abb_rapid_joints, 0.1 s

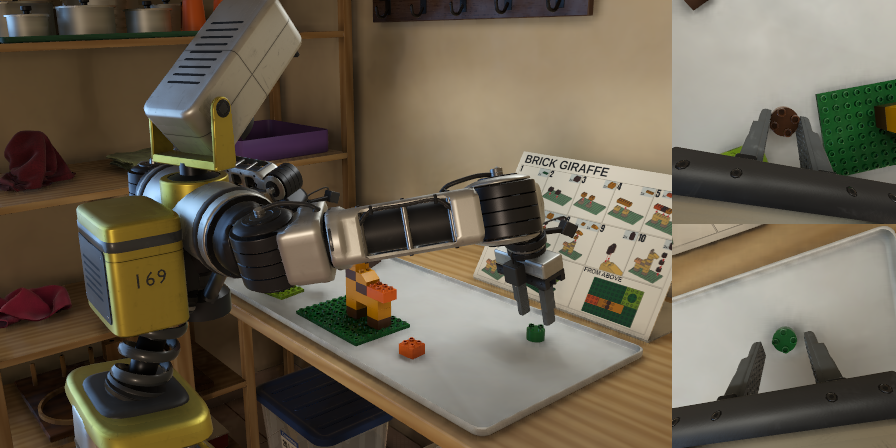R joints 103 39 -113 85 -89 67 46, 558 -221 56, 24 -1 -97, -1 -100 0, 46. L joints 87 64 -92 136 -110 76 54, 375 193 56, 33 -11 -94, -33 -94 0, 30. Torso joints 318. Base. Camera -346 -1005 549, 52 81 -27, 84 -54 -3
T_ROB_R: MoveAbsJ [103.4,39.1,-113.1,85.2,-88.7,66.8,46.3], vmax, fine, tool0;
T_ROB_R: g_MoveTo 46.1;
T_ROB_L: MoveAbsJ [87.2,64.5,-91.8,135.7,-110.5,75.7,54.3], vmax, fine, tool0;
T_ROB_L: g_MoveTo 30.2;
Set_torso [318.0];
Set_base [0.0,0.0,0.0];

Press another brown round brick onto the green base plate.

T_ROB_L: MoveAbsJ [86.3,52.8,-91.1,141.1,-114.3,85.7,80.1], vmax, fine, tool0;
T_ROB_L: g_MoveTo 20.2;
